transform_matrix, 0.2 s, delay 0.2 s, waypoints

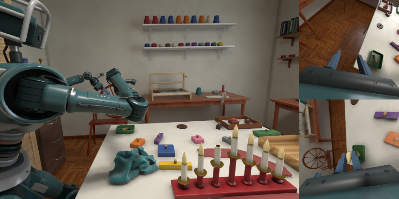R 529 -2 1019, 61 29 -74, -36 -73 -58, 17. L 589 365 1011, 65 -28 -71, -41 -91 -2, 50. Base. Camera -14 -789 1206, 66 72 -20, 73 -68 -3
right matrix: 0.708 -0.361 0.607 0.529 -0.621 -0.727 0.292 -0.002 0.336 -0.583 -0.740 1.019; gripper: 0.017
left matrix: 0.643 -0.410 0.647 0.589 -0.302 -0.912 -0.278 0.365 0.704 -0.016 -0.710 1.011; gripper: 0.050
base: 0.000 0.000 0.000

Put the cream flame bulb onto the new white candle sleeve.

right matrix: 0.708 -0.361 0.606 0.525 -0.621 -0.727 0.292 -0.050 0.335 -0.584 -0.740 1.020; gripper: 0.015
left matrix: 0.643 -0.410 0.647 0.589 -0.302 -0.912 -0.278 0.364 0.704 -0.016 -0.710 1.011
